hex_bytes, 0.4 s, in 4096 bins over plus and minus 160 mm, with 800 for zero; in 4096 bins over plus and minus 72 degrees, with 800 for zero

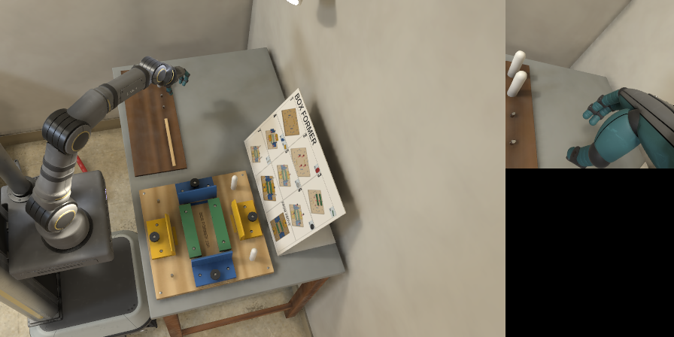R -134 1226 953, -1 100 1, 60 0 80, 42, tips 12 12 104, 19 66 105, 6 66 105. Base. Camera 1375, 8 88 47, 100 -9 0

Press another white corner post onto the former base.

C0C9828CC7F97F67B87B2800800800800800800800800800800800800
